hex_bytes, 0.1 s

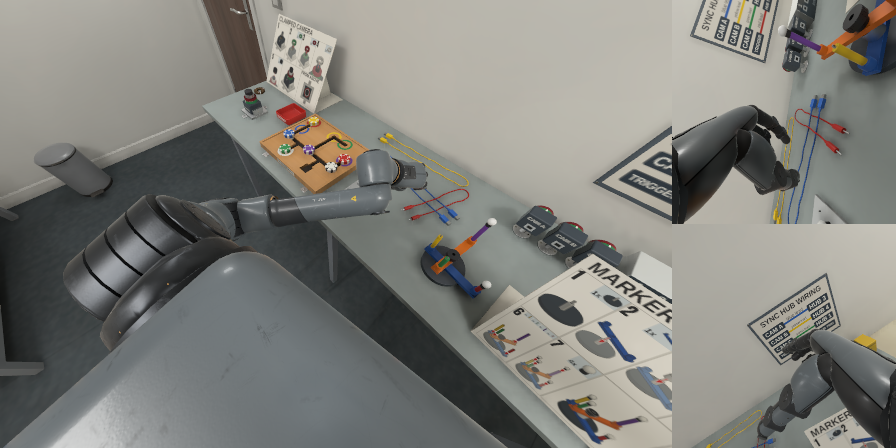R 489 132 115, -17 45 88, 98 12 13, 96, tips 17 -13 122, 29 106 123, 6 107 125, -18 107 121. L 208 498 454, 11 83 54, -99 15 -3, 25, tips 16 -18 123, 26 -75 125, 6 -43 75, -13 -40 67. Base. Head 37 57. Camera 632, 0 84 54, 100 0 0

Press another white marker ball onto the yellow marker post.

8008008008008008000008008008008008008008008008008008008007808DB8A97B67DE7ADBE5800800800800800800800800800800800800800800800800800
